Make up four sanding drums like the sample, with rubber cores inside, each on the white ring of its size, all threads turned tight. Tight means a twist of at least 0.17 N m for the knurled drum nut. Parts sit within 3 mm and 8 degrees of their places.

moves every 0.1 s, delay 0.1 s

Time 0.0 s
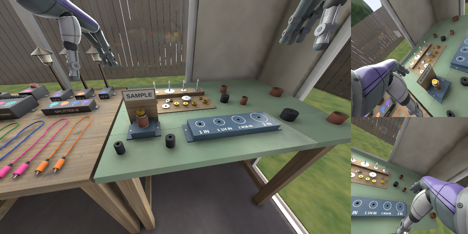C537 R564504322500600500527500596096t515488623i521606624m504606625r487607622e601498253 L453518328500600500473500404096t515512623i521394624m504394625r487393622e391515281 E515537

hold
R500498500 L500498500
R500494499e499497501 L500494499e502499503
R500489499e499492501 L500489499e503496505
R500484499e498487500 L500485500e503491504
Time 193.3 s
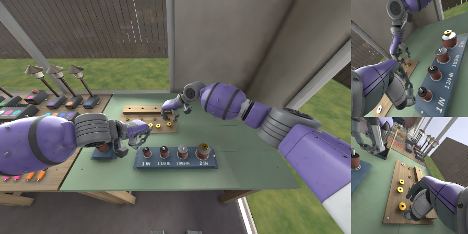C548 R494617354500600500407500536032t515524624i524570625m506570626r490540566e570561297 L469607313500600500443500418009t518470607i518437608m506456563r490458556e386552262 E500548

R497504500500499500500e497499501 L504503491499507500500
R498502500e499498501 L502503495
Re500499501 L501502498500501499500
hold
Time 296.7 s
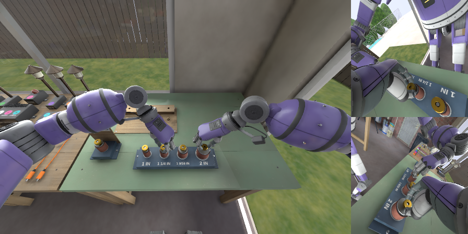C548 R531607310501600500402500521017t514531623i524564625m506562624r490542557e615552265 L489607309500600501429499571017t516469624i524437625m506437625r490459559e414561288 E500548

R498500498500547501500t504513496m500497499e503524477 L501499499499550500500i499506498r500499498
R499500498500550501500i498493498r500501499e495533482 L501499499499552500500t500488497m500505498r500499498e539488523
R499500499500543501500t504513496 L500499499500543501500t499489497i499505499e531482520
R499499500501523501500t504512497m500497499 L500499499500523501500r500499499
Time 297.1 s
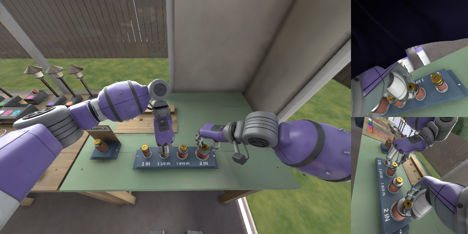C548 R531607309500600499437500578017t515531623i524564625m506562624r490543556e614562258 L489607309500600500491500600018t516469624i524437625m506437625r490458556e428557298 E500548

R498499500501507500500 Lt499490497m500504498
Li499504499m500504499
Lt500491498m500503499
R499500500t502507498i499496499m500499500 Lt500495498i500502499m500502499
R499501500501498500500t500501500i500499500m500499500 L500501500500498500500t500499500i500501500m500501500
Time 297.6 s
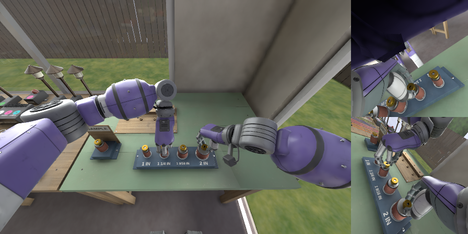C548 R531607309500600500442500582017t515531624i523564625m506562624r490543556e614563258 L489607309500600500497500600019t516470624i524437625m506436625r490457556e430556298 E500548

R499502500500486500500t500499500i500501500m500501500 L500502500500487500500t500501500i500499500m500499500
R499502499500467500500t500499500i500502500m500502500e507481504 L500501500500467500500t500501500i500498500m500498500
R499501499500454500500t500498500i500503500m500503500e507471513 L500501500500454500500t500502500i500497500m500497500
R500499501500452500500i500502500 L499500500500452500500i500497500e462503480
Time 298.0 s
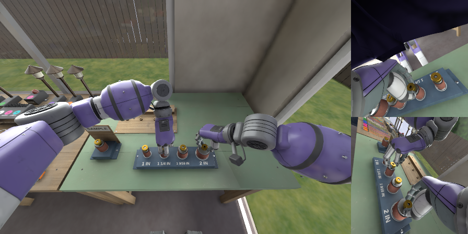C548 R531608309500600500418500558022t514528624i523565625m506564624r490543555e616556260 L489608309499600500465500594022t515472624i524435625m506435625r490457556e421558294 E500548

R501499501500454500500 L499500500500454500500t500502500
R500500501500451501500 L500500500500450499500t500501500r500501502
R500500500500448501500m500501500r500498504 L500500500500447499500m500499500r500501505
R499499500500447500500t501499500m500502501r500497506 L499500500500447500500r500503506
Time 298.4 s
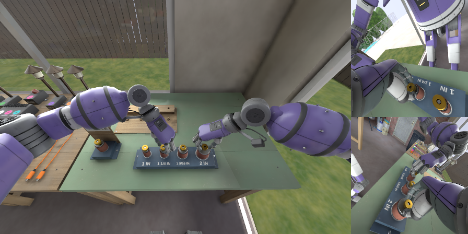C548 R531608309500600500400500499024t514527624i523567625m506566624r490543555e613555267 L489608309499600500416499554026t515474624i524433625m506433625r490457556e409559287 E500548

R499499500500446499500i500501500r500497507e468503537 L499500499501447500500r500502506
R500500499500446499500r500499506 L500500499501448499500r500501505e483515472
R500500500500447499500t500501500i500499500m500499500r500500505 L501500500501449499500t500499500i500501500m500501500r500500504e494527475
R500500500500447499500t500504500i500496500m500496500 L500501500500448500500i499500500
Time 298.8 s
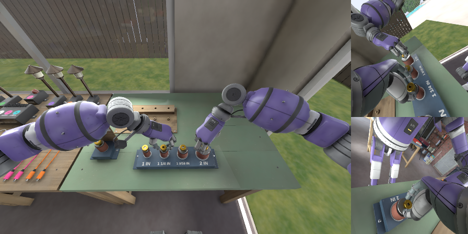C548 R531607309499600500431500428026t515526624i523568625m506567625r490539563e600557282 L489608309499600500402499479027t515474624i524433625m506432625r490460564e399561275 E500548

R500499500501447499500e467490528 L500499501501447500500t500492498i499503499m500504498r500500501
R500500500501477499500i500499500m500499500e487487514 L500499501501476499500t500497500i500503500m500503500
R500500500500522499500t501510497i500497499m500497498r500501498 L500500500500521500500t500496500i500502500m500502500
R501501499500547500500t502518494i499492497m500493496r500500497 L500501500500547501500t501488497i500505499m500505499r500500498
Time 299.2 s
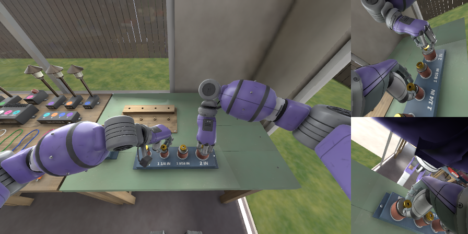C548 R531607310499600501479500402021t515529624i524565625m506564625r490540566e592554290 L489607309500600500428500431021t515471624i523435625m506435625r490460566e399567271 E500548

R501501499500551500500t502518494i499491497r500500497 L501500501500551500500t502479493i499509497m500509496r500500497
R501500499499551500500t504518494m500494498r500500497 L500499501500551499500
R501500499499553501500t505520494i498490497m500493498r500500497 L501499500500553499500t501481493i499509497m500509496r500500497
R500500499500554501500r500500497 L501499500500554500500t500483494i499509498m500509497r500500497
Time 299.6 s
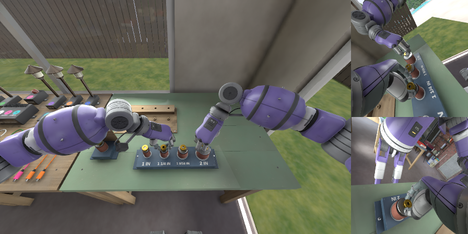C548 R531607310500600500417500444016t513532623i524564625m506562624r490540562e606555277 L489608309499600500400499499017t516468624i524436625m506436624r490460563e401561278 E500548

R500500499500556500500t505519494r500500497 L501499500499556500500m500508497
R500500498500555501500t505517495r500501497 L501499499499555500500t500484495i498508498r500499497e538495532
R500500498500550501500t505515495i499491497m499495498r500501497e516499472 L501499499499552500500t500485495
R499500498500548501500t505514496i499492498e508514476 L501499499500550500500t500487496i499506498m500507498r500499497e538489528
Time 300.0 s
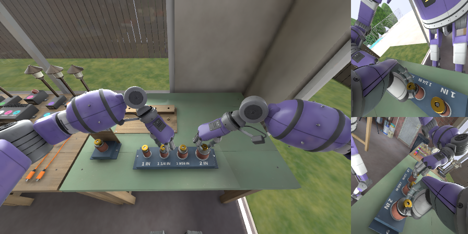C548 R532608310500600500402500521016t514532624i523564625m506562624r490541558e616553263 L489608309500600500429500571017t516468624i524436625m506436625r490459559e416560290 E500548

R498501498500549501500t505513496m500496499r500501498e499529479 L501499499500550500500t500488496m500506498
R498500499501548501500t504510497i499494498m500497499r500501499 L500499499500548501500t500490498i500504499m500504499e537488521
R499500499501514501500t501504499i500498499m500499500r500500501 L500499499499514501500t500496499i499501500m500502499r500500501
R498500499500473500500t501500500i500501500m500501500r500499501e504483506 L500499499500474501500t500499500i499499500m500499500e481499492
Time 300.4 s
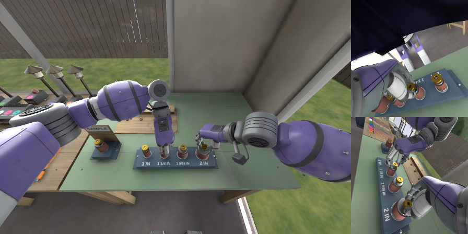C548 R531608309500600500432500573017t514531624i524564625m506562624r490542556e615561258 L489608309500600500484500599018t515469624i524437625m507437625r490459557e427556297 E500548

R498500499500454499500t500499500i500501500e504475515 L499499499500455500500t500501500i499499500m500499500
R499500500500452500500t500499500i500502500m500502500 L499499500500452500500t500501500i500498500m500498500
R500500500500452501500t500499500m500502500 L500500500500452500500t501502500i500498500m500498500
R500499500500448501500i500501500 L500500500500448500500e462500473
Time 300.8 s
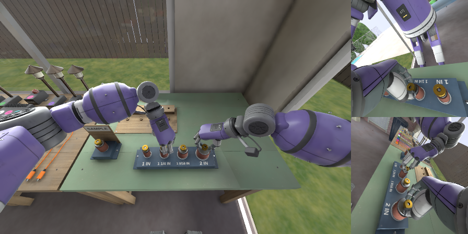C548 R531608310501600500402501520022t515528624i524566625m506564624r490541557e614555265 L489608309499600500430499571023t515472624i523434625m507434625r490459558e412557289 E500548

R499499500500447500500i500499500 L500500500500447499500
R499499499500447500500t499499500i500499500 L500500500500447499500r500501501
R499500499500448500500t500498500m500501500r500500503 L500500499500450499500t500501500m500499500r500501504
R500500500500447500500e466501535 L501500498500449499500i500499500r500501506e487520474
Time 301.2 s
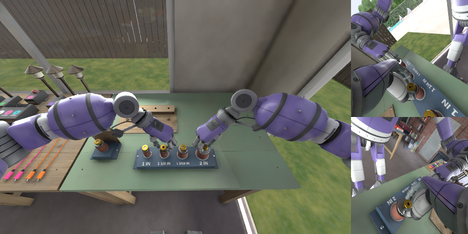C548 R531608310499600500416499446023t514528624i524566625m506565624r490541557e602558279 L489608309499600500400499500025t516472624i523433625m507433625r490459559e399557278 E500548

R500500500501447499500t501503500i500499501m501499501r500499508 L501500499501448500500t499497500i501503500m500503500r500500506e500539473
R500500499501446498500t501503500i500500501m500500501 L499500500501446501500i500501500m500502500r500500504
R500500500500455499500t501511498i499496499m500496499r500500503e471489524 L499499501501454500500t500489497i500505499m499505498r500499500
R500500500500495499500t500501500i500499500m500499500r500500502 L500500501500494499500t500499500i500501500m500501500r500500501
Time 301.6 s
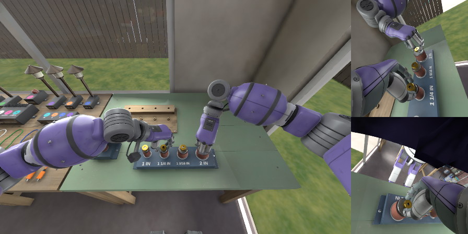C548 R531608309499600500479500402022t515528624i524566626m506565625r490540565e589555291 L489608309500600500428499431022t515471624i524435625m507434625r490460565e401571270 E500548

R500500500500534499500t500508498i499495499m500496499r500501500 L501501500500534500500t501492498i500504499m500504499r500500499
R501501499500551500500t501515495i499491497m500493497r500500497 L501500500500551501500t502484495i499508498m500508497r500500497
R501501499500553500500t502519494i499490497m500492497r500500497 L500500500500553500500t502479493i498510497m499510496r500500497e503485517
R500500500500555500500t503517495r500500497 L500500501500555499500t501481494i498508498m499509497r500500497
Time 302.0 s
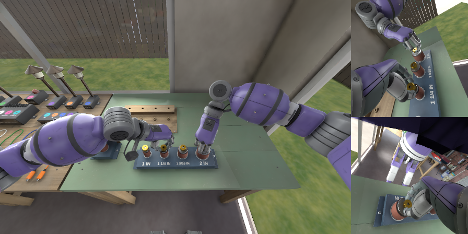C548 R531608310500600501437500422017t514531624i524563625m506563624r490541563e600556282 L489608309499600500405499470018t516469624i524436625m506436625r490459563e399563274 E500548

R500500500500555501500t504517495r500500497 L501499501499555499500m500508497r500500497
R501500499500556501500t504516495i498493498m499494498e532491463 L501499500499556500500t500483495i499508498
R501500499500555501500t504515496m499495498r500500497 L501500500500556500500t500485495m500507497r500499497
R500500499500551501500t504513496i498494498r500501497 L501499500500552500500t499486496i499507498m500506498r500499497
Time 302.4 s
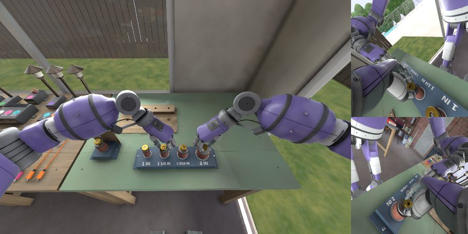C548 R531607310501600500400501494017t514531624i524563625m506563624r490540560e614553267 L489608309500600500413500549018t516469624i523436625m506437625r490459560e411562286 E500548

R499500499500548501500e510509474 L501499499499549501500t499488496i499506498m500505498
R498500499500548501500t503512497m500496499r500501498e501527476 L501500499499550501500t499489497i499505499r500499498
R499500499500551500500t503512497i499494499r500501498e494535482 L501500499500552500500m500504499e539488523
R499499500501530500500t502506499i500497500m500498500r500500499 L500499499500530501500t499494498i500502499m500502499e521485515
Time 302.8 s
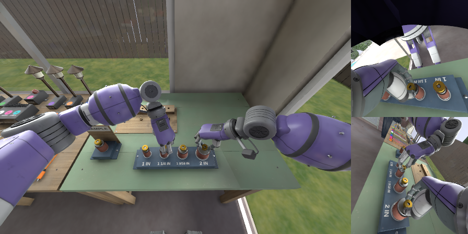C548 R531608309500600499416501554017t515530624i523563625m506562624r490541557e616558259 L489608309500600500461500592018t516469624i523436625m506437625r490458557e423561293 E500548

R499500500501488500500t501500500i501500500m500500499r500499501 L500499499500489501500t500499500i500500499m500499500r500501501
R499500499501458500500t500499500i500501500m500501500e506474512 L499500499500459501500t500501500i500499500
R499500500501451500500t500499500i500502500m500502500r500500501 L499500499500451500500t500501500i500498500m500498500e462504480
R501499501500452500500t500499500i499503500m500502500e493490522 L500500500500451500500t500502500i500498500m500498500
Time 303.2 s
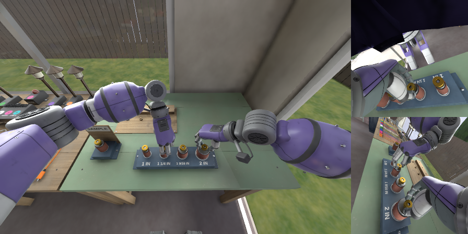C548 R531608309500600500414500551020t515529624i524564625m505564624r490541557e616557260 L489608309500600500457500590021t515471624i524435625m506436625r490458557e421558294 E500548

R500499500500449500500 L500500500500448500500i500498500m500497500
R500500500500446500500i500501500 L499500500500446500500t501501500i500499500m500499500
R499500500500444500500t500499500m500501500r500499503 L499500500500445499500t501501500m500499500
R499500500500445500500t500498500m500501500r500499505 L500500499500447499500t500501500r500501503e475505472
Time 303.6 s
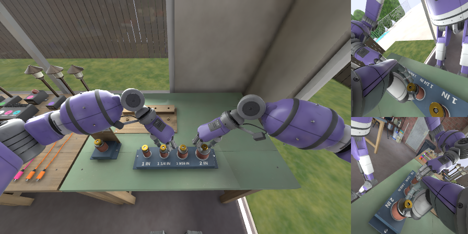C548 R531608310500600501405500469023t515528624i523567625m505566624r490541558e607557274 L489608309499600500403499526025t516473624i524433625m506433625r490459558e402559280 E500548

R500500499500444499500i500501500m501502501r500499505 L501500499500446499500i500499500r500501506e486523470
R500500499500444499500t500503500i500497500m501499501r500500506 L501500499501445500500t499497500i500501500m500502500r500501508e499537471
R500500500500444498500i500499500m501500501e462494532 L500500500501444500500t499496500i500504500m500504500
R500500500500452498500t501511498i500495499m500496499r500500501e470480529 L500499501501451500500
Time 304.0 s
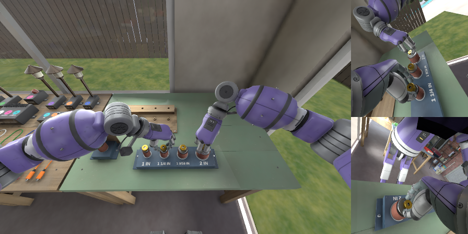C548 R531607309498600501450500413025t515527624i524566625m506567625r490540563e596558285 L489608309499600499410499456025t515473624i524433625m506433625r490460563e399567271 E500548

R500500500500491499500t502518494i499492497m499493496r500500497e496480511 L500500501501491500500t500499500i500499500m500499500
R501500499500531499500t502519493i499491497m499492496 L500501500500532501500t501491497i499501499m500502498r500500499
R501500499500550500500t501518494i498490497r500500497 L500500500500550501500t502483494i499505498m500506497r500500497
R500500499499553500500t502519493i498490497m500493498r500500497 L500499501500553500500t502480493i499509498m500509497e501484515
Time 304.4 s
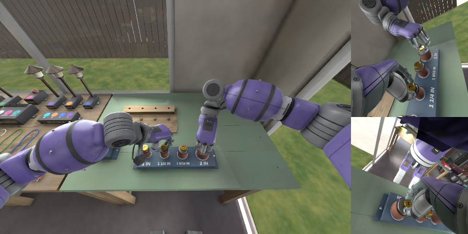C548 R531608310500600501456501410017t515531623i524564625m506563623r490540563e597553286 L489608309499600500413499451019t515469624i523435625m506435624r490460565e399567271 E500548

R500499499499554501500t503520493i498489497 L500499501500554499500t501480493i499510497m500510496r500500497
R500500499500556501500i499490497r500500497 L500499500499556499500t501480493i499511497m500511496r500500497
R500500499500554501500t503519494m500494498r500501497 L501499500499555500500
R500500499500552500500t503517495i499492498m500495498 L501499500500553500500t500481494i498509498m500509497r500500497
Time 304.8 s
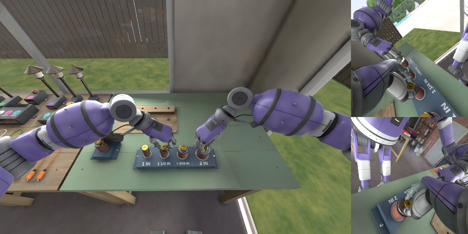C548 R531608310500600500404500471016t514532624i524563625m506563624r490540559e611552272 L489608309500600500404500528017t516468623i524436625m506436624r490460561e407565281 E500548

R499500499500551500500t503515496r500501498 L501499499500552500500t500482494i498508498r500499497
R499500499500548501500t504514496i498493498m500496499r500501498e512509474 L501499499500549500500t500484495i499507498m500507498
R499500499500546501500t504513496i498494498m500497499e504525476 L500499499500548501500t499486496i499506498m500506498r500499498
R499500499500548500500t504512497i499495499r500501499e496536480 L500499499500550501500t499488496i499505498r500499498e537485525
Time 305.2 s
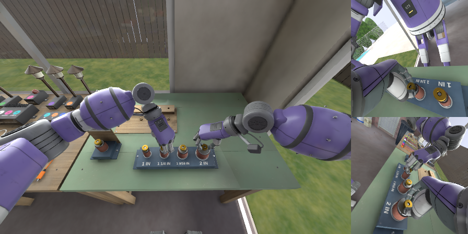C548 R531608309500600500407500536017t514531624i524563625m506563624r490542557e616552263 L489608309501600500441500581017t516468624i524436625m506436625r490459558e418564290 E500548

R499499500501545500500t504510497m500498499 L500499500499545501500t499490497i499504499m500504498e531476523
R499499501501527500500 L500499500499527501500t499491497i499503499r500499499
R499499501501509500500i499495498 Lr500499499
Lt499490497i500504499
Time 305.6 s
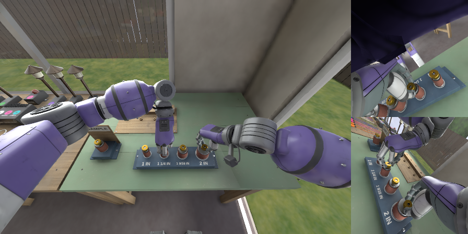C548 R531608309499600499442500582018t514530624i524563625m506563624r490543556e614563258 L489608309500600499497501600018t516469624i523436625m507436625r490458556e430557298 E500548

Lt499488496i500505498m499505498
Rt504512497 Lt500486496i499506499m499506498
Ri499495498m500497499 Lt500488497i499505499
R499500500500484499500t501506499i499497500m500499500 L500499499500485500500t500495499i500502500m500503499
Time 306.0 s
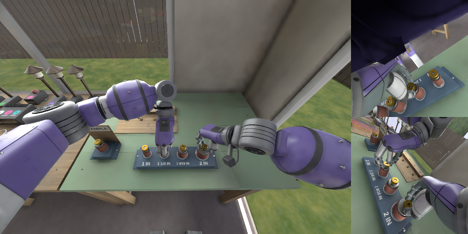C548 R531608309499600500442500582018t514530624i524563625m506563624r490543556e614563258 L489608309500600500497500600018t515468624i524436625m506436625r490457556e430557298 E500548

R499500500500462499500t500499500i500501500m500501500e508478506 L500500499501463500500t500501500i500500499m501500500e472503488
R500500500500452500500e506471513 L499500500500452500500t500501500i500499500m501499500
R501500501501452500500t499498500i500502500m500502500 L499500500500451500500t500502500i500498500m500498500
R500500501501453500500t499498500i500502500m500502500 L499500500500453500500i500498500m500498500
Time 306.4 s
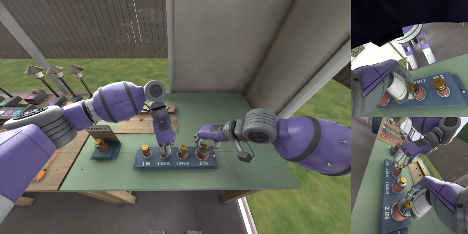C548 R531608309500600500412500548021t515529624i524564625m506565624r490543556e616556261 L489608309500600500454500589021t515471624i524435625m506435625r490457556e421558294 E500548

R500500500500448500500 L500500500500448500500i500498500
R500500500499446500500t500499500m500500499 L500500500500446499500i500500499
R499499500500444500500i500501500m501500500r500499503 L499501499500445499500t501500500i500501500e466497472
R499500499500443500500t501499500i500501500m500501501r500498506e466504539 L499500499500445500500t501500499e474506472
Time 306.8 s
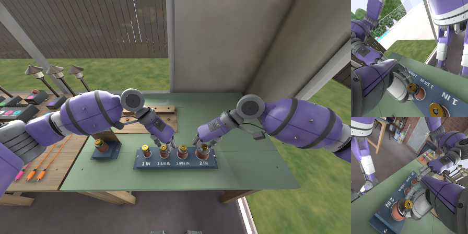C548 R531608310500600501403500476024t514527624i524566625m506566624r490543556e610556271 L489608309499600500406499533024t515472624i524433625m506434625r490457556e405560283 E500548

R500500499500443499500i500501500r500497507 L501500499501445500500e489528469
R500500500500443499500t501504500i500497500m500498501r500499508 L501500500501444500500t500497500i500501500m500503500r500503510e501539470
R500500500500444498500i500499500m500499500r500500505 L500500500501444500500t500499500i500499500m500501500
R501500500500458498500t501512497i499495499m500495498r500501501e473489523 L500500501501458500500t501490498i499504499m500505498r500501507
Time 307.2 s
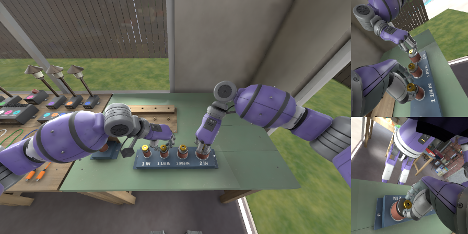C548 R531608310498600500463500407023t515528624i524566625m506566625r490540565e591557289 L489608309499600499417499444022t515471624i524435625m506435625r490460561e401572269 E500548

R501500500500499499500t502519494i499492498m500492497r500500497 L500500501501499500500t502482494i499508498m499508496r500499498
R501500499500537499500t502522492i499490497m500491496 L500500500500537500500t502478492i498510497m499510496r500500497
R501500499500552500500t502521493i499488497m500491497r500500497 L500500500500552500500t502480493r500500497
R500500499499554500500i498489497r500500497 L500500500500554500500t501480493i499510497m500510497r500500497
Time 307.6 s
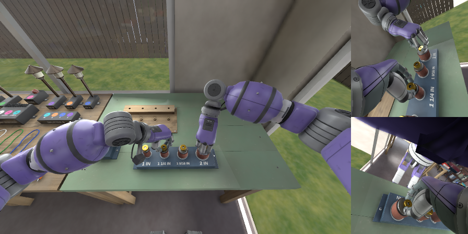C548 R531608310500600501453500412017t515532623i524564625m506563624r490540563e597555285 L489608309499600500412499453017t516468623i523436624m505437624r490460562e399568271 E500548

R500500499499556500500t503519493i498490497 L500499501500555499500
R500501500500555500500t503518494i498492497m499492497r500500497 L501499501499555499500r500499497
R500500500500556501500t503515495i499493498m499494498e532491464 L501500500499556500500t500481494m500508497r500499497
R500500499500554501500t503514496i499494498m500495498r500501497 L501500499500555500500t500483494i498508498m500507497
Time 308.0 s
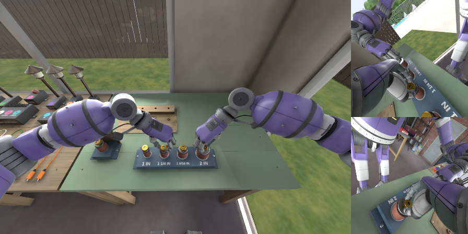C548 R531608310501600500406501466017t514532624i524563625m506563624r490540560e608555274 L489608309500600500403500523016t516468623i524436624m506437624r490459559e405564279 E500548

R500500499500550501500t503513496e518497471 L501499499500552500500t500484494r500499498
R499500499500547501500t502512497m500496499e509511475 L500499500500548501500t500485495i499506498m500506497
R499500499500548500500t502511497i499495499r500501499e501526477 L500500500500549501500t499486496i499506498m500505498r500499499
R499500499500550500500e493533484 L501500499500551501500t499487496e536484524
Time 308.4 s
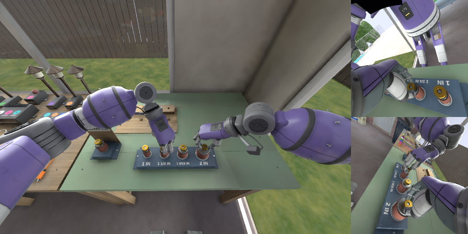C548 R531608309500600500413500549017t515531624i524564625m506563624r490541557e616558259 L489608309501600500455500589017t516468623i523436625m506437624r490458556e423562293 E500548

R499500500500526501500t501505498i499498499m500498499 L500499499500525501500t500494498i499503499m500503499e516482515
R500500500500483500500t501500500i500500499m501500500r500499501 L499499500499482501500t500499500i500500501m500500501
R500501500500457499500t501499500i500501500m500501500e505474514 L499500500500457501500t500501500i500499500m500499500e468502485
R499500501500453500500t500499500i500501500m500502500 L499500499500453501500t500501500i500498500m500498500
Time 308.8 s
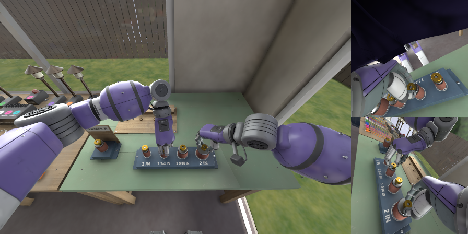C548 R531608309500600500418500558019t515530624i524564625m506564625r490541557e616557260 L489608309500600500465500594020t516470624i523435625m506436625r490457556e421558294 E500548

R501499502500453501500t500498500i500503501m500502500e493490522 L500500500500451500500t501501499
R500500500500450500500i500502500 L500501500500449500500
R500500500500445500500i500501500 L499500500500445500500i500501500
R499500500500444500500t500499500m500501500r500500503 L499500499500445500500i500501500e466496471
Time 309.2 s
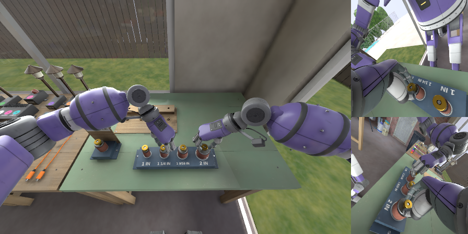C548 R531607309500600501401500488024t515528624i524567625m506566625r490541557e610556271 L489607309499600500410499544023t516472623i523434625m506434625r490457556e405560283 E500548

R499500500500444500500i500501500r500499505 L500500499501445499500e474504471
R500500499500445499500t500499500m500501500r500499506 L501500499501446499500t500500501m500499500r500501502e486522470
R500500499500445498500t500502500i500499500m500498500r500500506 L500501499500446500500t499504501i500501500m501502500r500503510
R500500500500445498500t500504500i500496500m500496500 L500500501501446500500t499499500
